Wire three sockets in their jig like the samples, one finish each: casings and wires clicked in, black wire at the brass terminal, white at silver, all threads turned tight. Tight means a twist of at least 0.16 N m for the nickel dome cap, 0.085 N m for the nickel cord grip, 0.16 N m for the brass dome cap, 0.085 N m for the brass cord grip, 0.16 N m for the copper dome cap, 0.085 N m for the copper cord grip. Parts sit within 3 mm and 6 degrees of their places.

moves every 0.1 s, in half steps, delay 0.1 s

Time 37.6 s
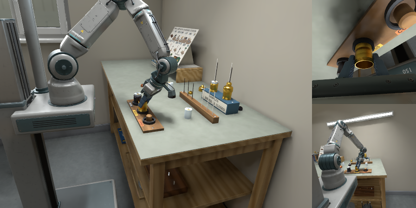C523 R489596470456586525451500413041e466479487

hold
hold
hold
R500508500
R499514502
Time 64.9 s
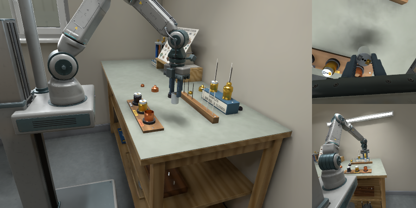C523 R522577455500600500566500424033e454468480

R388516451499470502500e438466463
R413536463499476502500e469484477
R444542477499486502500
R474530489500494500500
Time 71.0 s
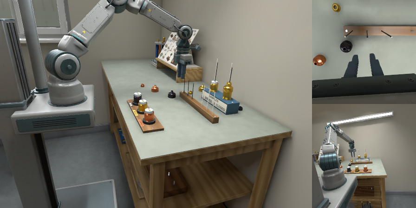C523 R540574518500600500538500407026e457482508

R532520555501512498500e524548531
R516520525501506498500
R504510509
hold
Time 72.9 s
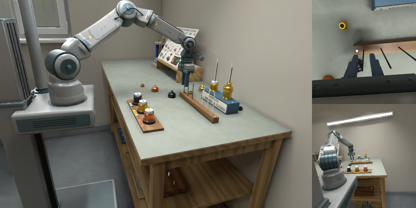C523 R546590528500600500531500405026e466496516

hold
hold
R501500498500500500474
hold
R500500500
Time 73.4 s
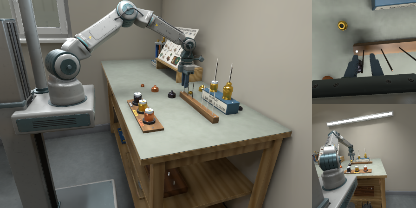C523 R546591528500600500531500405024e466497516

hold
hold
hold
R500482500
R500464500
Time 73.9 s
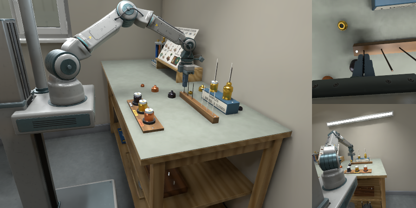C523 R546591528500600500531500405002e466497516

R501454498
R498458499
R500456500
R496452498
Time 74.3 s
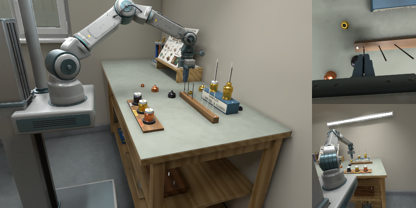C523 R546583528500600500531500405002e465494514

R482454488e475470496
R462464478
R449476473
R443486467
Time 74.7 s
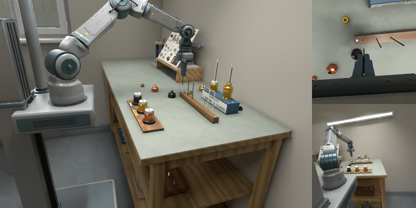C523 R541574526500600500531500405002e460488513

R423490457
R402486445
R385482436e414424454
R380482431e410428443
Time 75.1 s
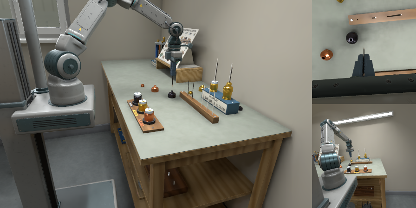C523 R524571517500600500531500405002e448475508

R378484430e411432430
R377482430e412436414
R379482429
R384484433
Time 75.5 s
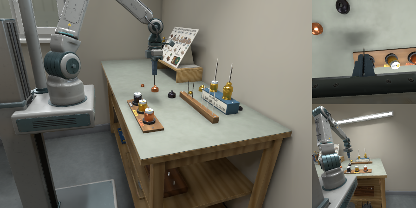C523 R502568505500600500531500405002e429461495

R407500446
R435514461
R469514481
R489506494
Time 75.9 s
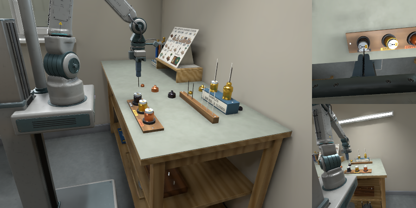C523 R482568495500600501531501405002e417454475

hold
hold
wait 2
R502516501
R501530503
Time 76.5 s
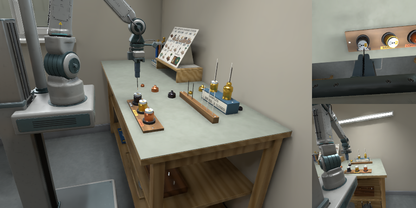C523 R481569494500600500531500405002e416454474

R501536503
R500528500
R501516498
hold
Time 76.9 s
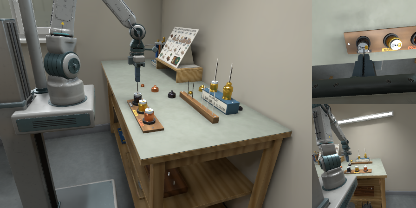C523 R481575495500600500531500405002e419455480

hold
R500500500
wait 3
R499500502
hold
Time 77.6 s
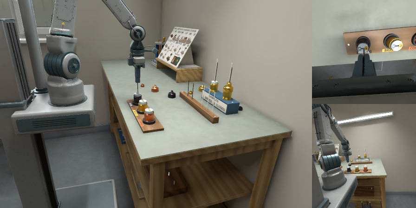C523 R481576495500600500531500405002e420455481

hold
hold
R500506500
R500510500
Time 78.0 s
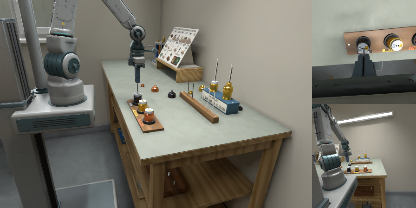C523 R481576495500600500531500405002e420455481

R500514500
R500512500
R500512500
hold
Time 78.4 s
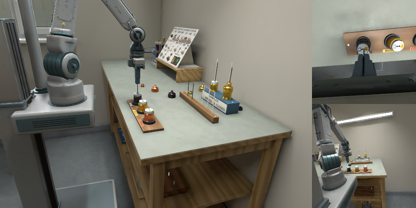C523 R481577495500600500531500405002e421456483

hold
hold
R500506500
R500502500501498498524
hold
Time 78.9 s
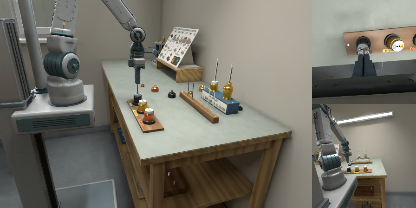C523 R481577495499600500531500405002e421456483

hold
hold
hold
hold
R520486509
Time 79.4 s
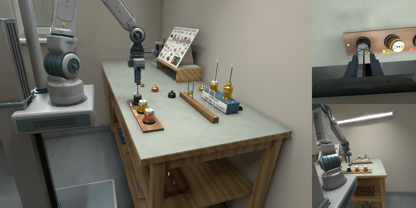C523 R481577495500600500532500405026e421456483

R543474516
R562472524
R565482523e528518549
R559492520
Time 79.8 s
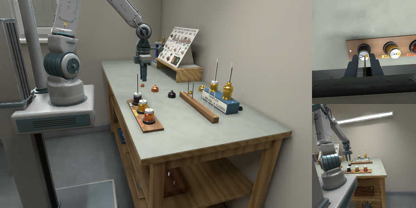C523 R488574497500600500532500405026e423457486

R553498519
R566500524
R588500531
R611500539
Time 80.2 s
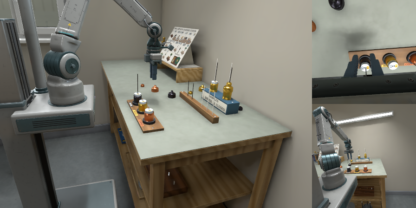C523 R501572501500600500532500405026e430461495

R621500542
R623500541
R622500543e585572541
R621500542e584578534
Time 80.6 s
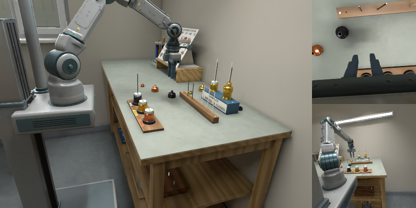C523 R524572509500600500532500405026e447472504

R614502541
R589516529
R556530519
R525526509
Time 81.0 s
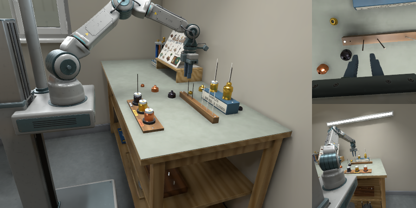C523 R548575516499600500532500405026e463488509

hold
hold
R500498500
hold
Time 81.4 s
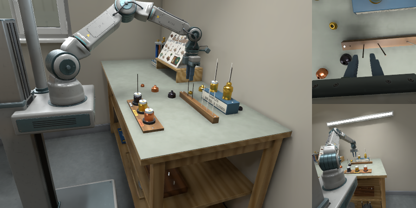C523 R550577517500600500532500405026e466491509

R500512500
R498536499
R498556499
R500562500
R501550498
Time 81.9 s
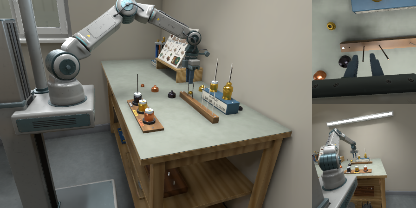C523 R550583517500600500532500405026e467493510

R501534498
R500516500
hold
hold
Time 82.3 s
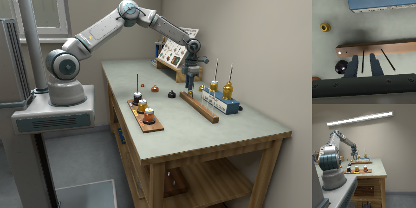C523 R550591517500600500532500405026e469496511

R498500499500502500474
hold
hold
R500500500
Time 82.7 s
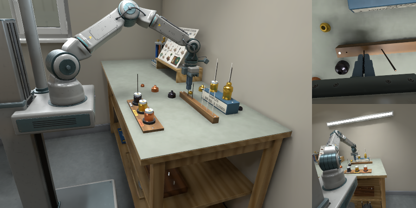C523 R550591517500600500531500405002e469496511

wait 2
R500482500
R500464500
R501454498
R501458498e491486500
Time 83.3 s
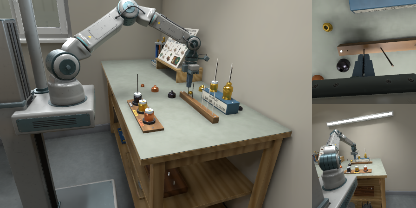C523 R550586517500600500531500405002e469495511

R500456500e489486499
R496450498e487482495
R481454485e478468490
R465464472e468456488
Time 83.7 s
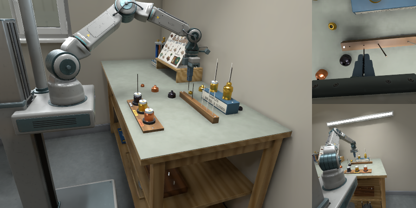C523 R550577516500600500531500405002e466492510

R454478462e463452485
R447486456e459454483
R427488441e446442473
R406486425e432430461
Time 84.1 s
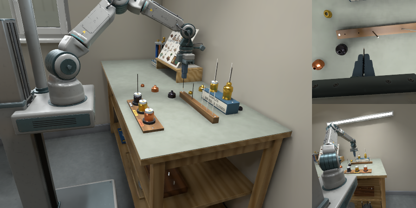C523 R540573509500600500531500405002e459482507

R393482411e424424448
R389482407e421428440
R389484407e420434433
R388484408
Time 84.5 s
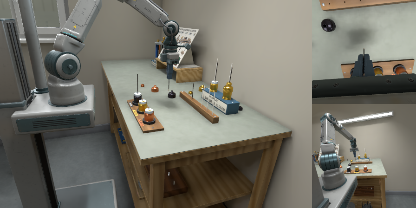C523 R518570492501600501531500405002e443467498

R388482408
R393484411
R414500427
R441514448
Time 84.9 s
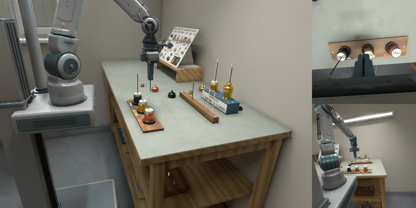C523 R495567475501600501531501405002e426456480

R471516473
R490506490
hold
hold
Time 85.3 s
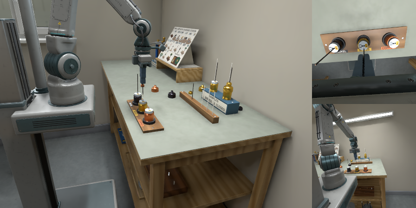C523 R489569470500600500531500405002e421454473

hold
R500516500
R500530500
R500536500
R500530500
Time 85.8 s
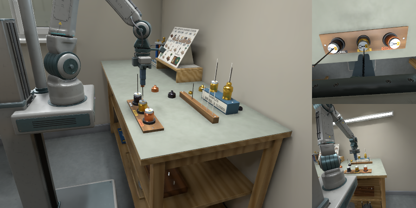C523 R489572470500600500531500405002e423455475

hold
R500506500
hold
hold
R500506500
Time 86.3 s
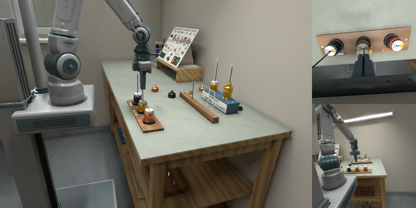C523 R489576470500600500531500405002e426456478

R500512500
R500516500
R500514500500498500500
hold
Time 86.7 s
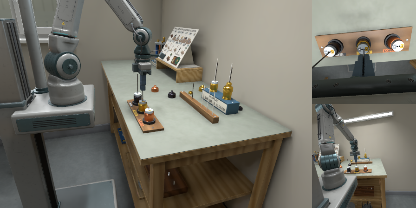C523 R489577470500600500531500405002e427456479

hold
R500506500
R500502500500500500524
hold
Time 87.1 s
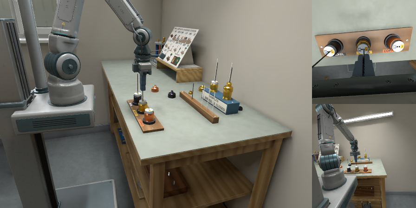C523 R489577470500600500531500405002e427456479

hold
hold
R500498500
hold
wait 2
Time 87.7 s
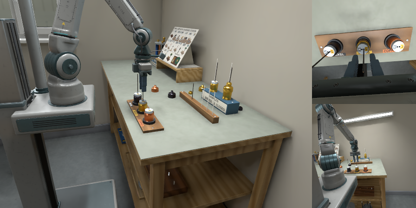C523 R489577470500600500531500405026e428456479

R522486510
R544474519e511508522
R560474528e522514535
R561484530e531518539
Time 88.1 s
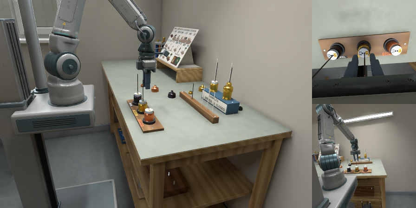C523 R495574472500600500531500405026e429457481

R555492529
R550496529
R563498538
R585500550
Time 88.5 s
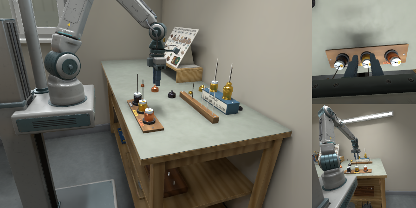C523 R506572478500600500531500405026e435461488

R603502562
R609500567
R611498568501500498500
R611500568e572568543
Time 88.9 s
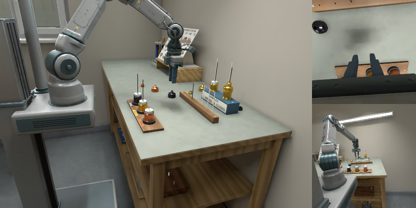C523 R527572490499600500532500405026e448470497

R612500567e575574538
R607504564e574578528
R583516549
R552530530
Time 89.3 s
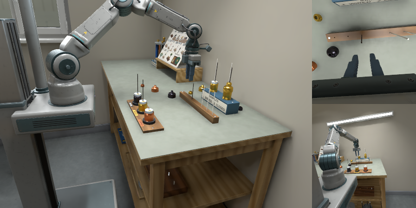C523 R549573502499600500532500405026e464485504

R525524513
hold
hold
hold
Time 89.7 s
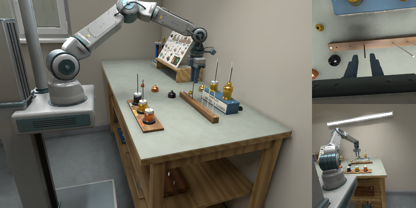C523 R554577505500600500532500405026e470492505

hold
R500524500
R500548500
R500564500
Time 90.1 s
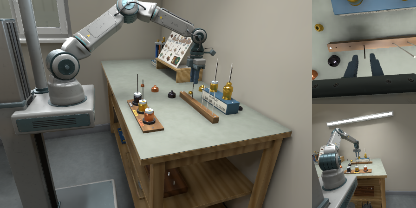C523 R554580505500600500532500405026e470492505

R500558500
R498542499
R500524500
hold
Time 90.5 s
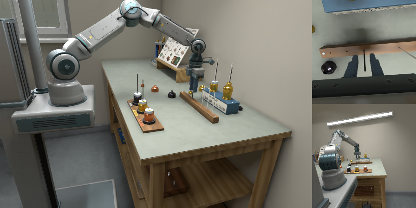C523 R554590505500600500532500405026e473496506

hold
R500500500
R500500500500500500474
hold
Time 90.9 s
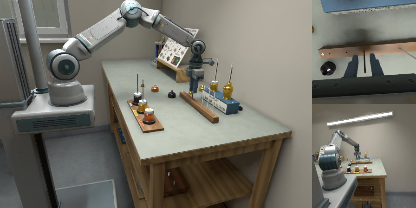C523 R554591505500600500532500405025e473497506

hold
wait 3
R498482499
R498464499
R498454499
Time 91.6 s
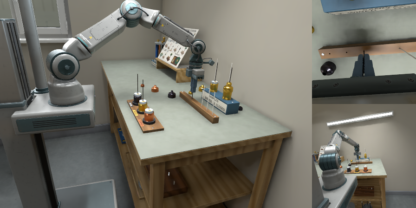C523 R554591505500600500532500405002e473496506

R500458500
R501456498e491488500
R497452496
R484454483
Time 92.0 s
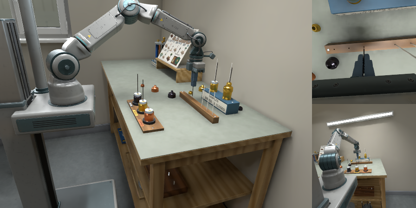C523 R554581505500600500532500405002e471493505

R472466467
R465478459
R461488459
R447492442
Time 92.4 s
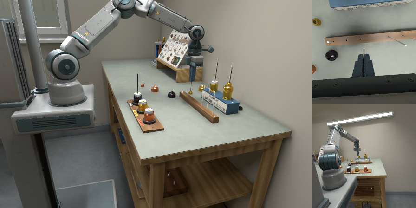C523 R549574499500600500532500405002e466486503

R431490422
R418484407e446438462
R414484402e443440458
R412486401e443444454
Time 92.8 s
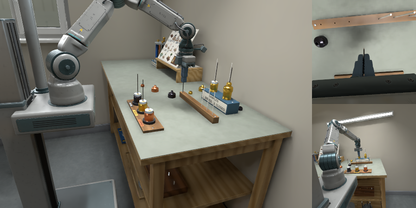C523 R536571485501600500531500405002e456475497

R411486398
R411484398
R413484399
R412486401
